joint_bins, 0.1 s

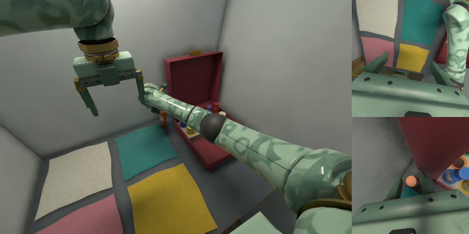R joints 69 9 -52 52 46 -102 106, 701 -220 105, 43 -39 -81, -68 -73 -1, 42. L joints 124 4 -97 75 154 -113 107, 474 -26 354, 0 0 -100, 0 -100 0, 110. Torso joints 319. Camera 149 -36 565, 68 -32 -66, -43 -90 0

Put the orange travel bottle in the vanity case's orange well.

128 127 127 126 127 131 127 97 128 128 128 128 128 128 128 255 128
